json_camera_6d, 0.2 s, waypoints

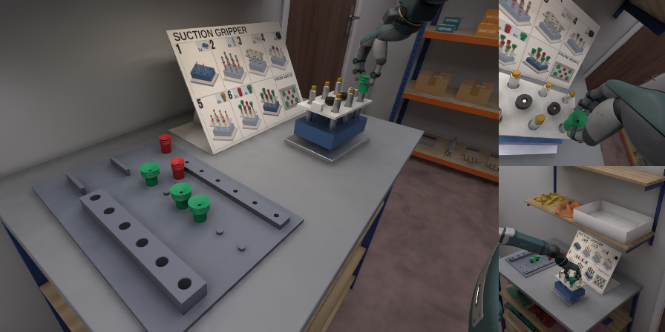R 293 -224 722, -6 85 53, -28 -52 80, 26, tips 15 25 124, 24 66 125, 6 67 125. Base. Camera 365, 5 -84 -54
{"arm": {"position": [0.293, -0.224, 0.722], "rotation": [-0.957, 0.100, -0.271, -0.282, -0.523, 0.805], "gripper": 0.026, "thumb": [0.015, 0.025, 0.124], "index": [0.024, 0.066, 0.125], "middle": [0.006, 0.067, 0.125]}, "base": [0.000, 0.000, 0.000]}

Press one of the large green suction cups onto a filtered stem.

{"arm": {"position": [0.293, -0.226, 0.720], "rotation": [-0.958, 0.101, -0.270, -0.282, -0.520, 0.806], "gripper": 0.012, "thumb": [0.017, 0.051, 0.116], "index": [0.022, 0.053, 0.121], "middle": [0.005, 0.055, 0.120]}, "base": [0.000, 0.000, 0.000]}
